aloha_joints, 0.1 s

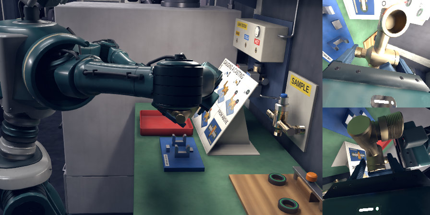R joints 111 70 -118 116 -57 35 -1, 458 -178 200, 31 71 -64, -54 68 49, 62. L joints 81 10 -95 105 -153 50 -24, 458 -176 174, 55 -67 -50, 31 -40 86, 98. Torso joints 437. Base. Camera -161 -987 545, 50 80 -33, 85 -52 3
[1.414, 0.174, -1.654, 1.834, -2.675, 0.873, -0.414, 0.89, 1.939, 1.226, -2.064, 2.027, -0.991, 0.617, -0.012, 0.56, 0.437, 0.000, 0.000, 0.000]

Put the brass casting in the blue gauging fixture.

[1.417, 0.174, -1.651, 1.840, -2.679, 0.879, -0.412, 0.80, 1.955, 1.260, -2.053, 2.032, -0.980, 0.656, -0.022, 0.56, 0.437, 0.000, 0.000, 0.000]
